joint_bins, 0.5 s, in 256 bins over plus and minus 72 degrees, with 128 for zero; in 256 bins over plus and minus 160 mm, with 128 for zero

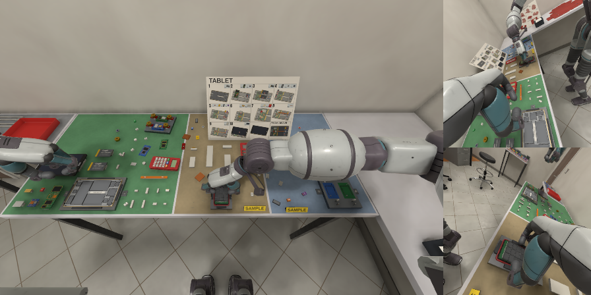R joints 75 47 -98 128 63 -45 -3, 382 0 31, -4 -2 -100, 7 100 -3, 29, tips 24 24 134, 25 92 136, 9 55 92. L joints 98 108 -97 123 119 -63 -64, 357 476 225, 0 0 -100, -34 94 0, 8, tips 24 -38 133, 26 -79 135, 9 -54 93. Torso joints 554. Base. Head 0 53. Camera 122 0 666, 60 0 -80, 0 -100 0

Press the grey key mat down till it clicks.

127 129 128 128 124 130 128 39 128 129 128 128 122 128 128 128 129 128 128 128 128 128 128 128 18 128 128 128 128 128 128 128 128 128 128 128 128 128 128 128
